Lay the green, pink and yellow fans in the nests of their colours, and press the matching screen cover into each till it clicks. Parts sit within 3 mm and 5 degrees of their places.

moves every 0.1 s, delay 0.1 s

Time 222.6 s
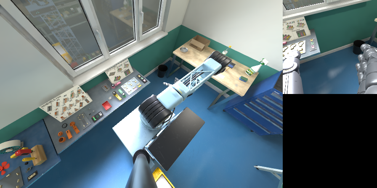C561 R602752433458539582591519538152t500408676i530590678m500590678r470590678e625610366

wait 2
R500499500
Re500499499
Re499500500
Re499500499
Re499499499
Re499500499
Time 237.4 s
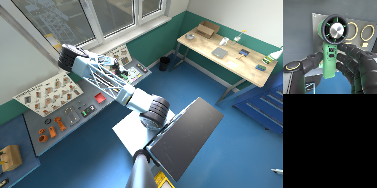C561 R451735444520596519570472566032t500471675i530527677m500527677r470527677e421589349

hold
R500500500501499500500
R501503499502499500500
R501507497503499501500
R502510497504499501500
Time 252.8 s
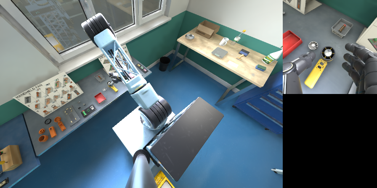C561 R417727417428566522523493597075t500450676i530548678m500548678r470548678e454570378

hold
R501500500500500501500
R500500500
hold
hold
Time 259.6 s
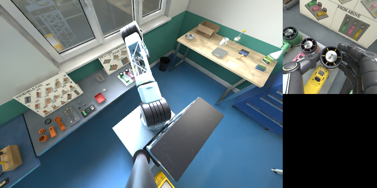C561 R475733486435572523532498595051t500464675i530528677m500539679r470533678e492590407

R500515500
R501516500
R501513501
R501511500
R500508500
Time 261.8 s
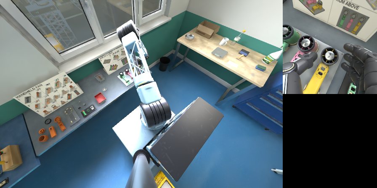C561 R478733487446580525540499592070t500454675i530544677m500548678r470545678e488588405

R511494504496506492500m500497500
R506497502498503495500
hold
hold
hold
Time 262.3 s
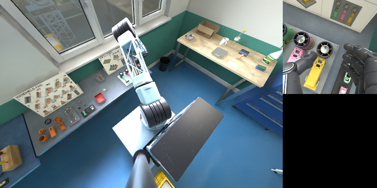C561 R483731488456586524546499589068t500453675i530544678m500545678r470544678e482584401

Rt500497501i500504501m500502501r500504501
Rt500486504i500521502m500513503r500519502
Rt500470504i500546499m500526503r500554495
Rt500460500i500563486m500538500r500562486
Rt500468497i500550482r500547484
Ri500528485m500519496r500525486
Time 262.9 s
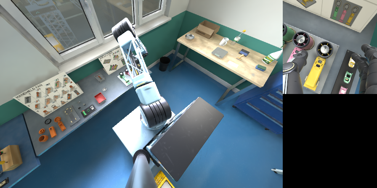C561 R482731488456586524546499589136t500420679i530601673m500579681r470602672e482584401

Rt500492497i500517488m500508498r500514490
Rr500510492
hold
R502500500499501499500t500502500m500496500
R506501501498503497500t500506500m500492500
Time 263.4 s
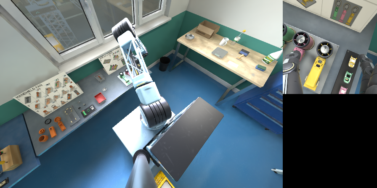C561 R483731488456586524546499589152t500408676i530624657m500591678r470624658e482584401

R511501503497504495500t500509500m500490500
R514501504497505494500t500510499m500490499
R515500504497505494500t500510499m500490499
R514501503497505494500t500508500m500490500
R515502504496505494500t500507500m500490500e489509498
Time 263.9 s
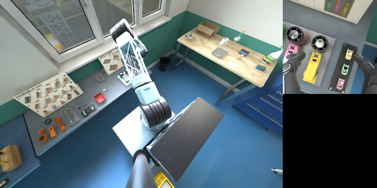C561 R489731489465591523553499585128t500422676i530625657m500574678r470624657e479585401

R515504504496504494500t500506500m500490500
R515506504496504494500t500507500m500489500
R514506504496505494500t500508500m500489500
R513507503496505494500t500508499m500489500
R512509503496505494500t500508499m500489500
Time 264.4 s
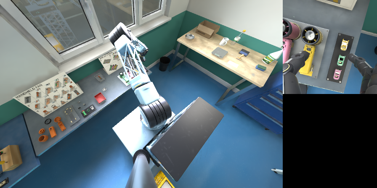C561 R496734491476595519560499580102t500432676i530625657m500558678r470624657e475590401

R512510503496505494500t500508500m500489498
R512510503496505494500t500509500m500489492
R511511503496504495500t500510500m500489487
R510511503496504495500t500510500m500490485
R511512503496504495500t500509499m500491490
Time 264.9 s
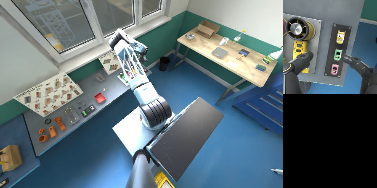C561 R503739493486598513566499575071t500444676i530625657m500538667r470624657e473598402

R510512503496505495500t500510494m500491495
R510512503496505495500t500511489m500496499
R510512503495505495500t500511485m500496500
R509510503495504495500t500510487
R509508503495504495500t500509492
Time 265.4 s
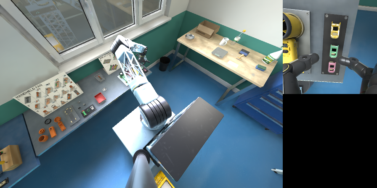C561 R508745494496600505572499569043t500462663i530625657m500529660r470624657e472609403

R506505501497504496500t500505499
Rt500498504i500497502m500493497r500498502
Rt500494503i500500499m500499500r500501499
R500500500t500499499i500501499m500501501
Rt500502497m500503501r500501499
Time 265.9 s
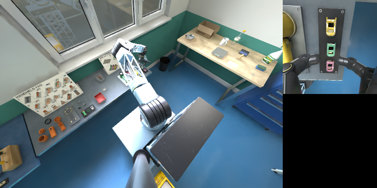C561 R510747495500600502575499566037t500464660i530623658m500525659r470624658e471615404

Rt500503498
hold
R500501500t500502500
R500504501499500500500t500504500r500502498e499509500
R501509501t500503500e501511501
R502513501e503511502
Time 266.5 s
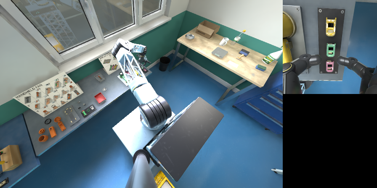C561 R510747495500600501575499566036t500468658i530625657m500527660r470623659e471616404

R502514501e504511503
R502515500r500503497
R500513501500500500500
R500510500
R500508500
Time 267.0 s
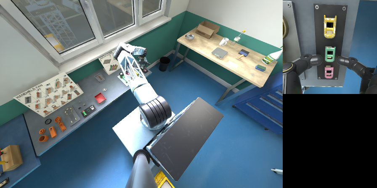C561 R511755495500600501575499566034t500470658i530625657m500527660r470622659e473623405

R500505500
R500503500
hold
hold
R500497500
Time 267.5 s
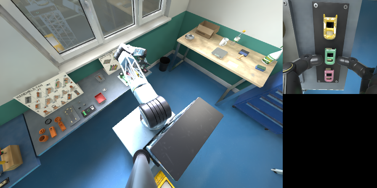C561 R511757495500600501575500566033t500470657i530625657m500527660r470622659e474625406

R500493500m500501501
R499493501
R500496500
hold
Rt500502500m500498500r500502498
Rt500505500m500494500
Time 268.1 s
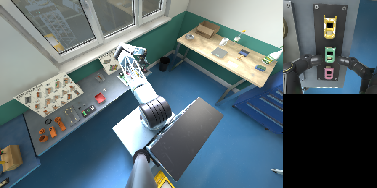C561 R511755495500600501575499566034t500470658i530625657m500528660r470622659e473623405

Rt500509500m500491500
Rt500511500m500489500r500503497
Rt500509500m500494499
Rt500496500m500499499
Rt500496499i500497503m500497498r500502498
